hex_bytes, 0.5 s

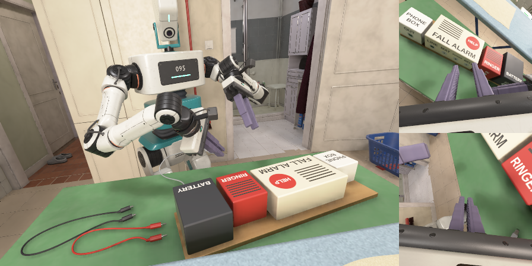R 42 292 570, 48 73 49, -26 65 -71, 7. L 154 218 605, 17 70 -70, -63 -46 -62, 32. Base. Camera 410, -3 36 93, 100 9 0

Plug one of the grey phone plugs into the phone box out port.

CD76B8922A12A87B13FFF8057F886F8478836F8C0F800800800
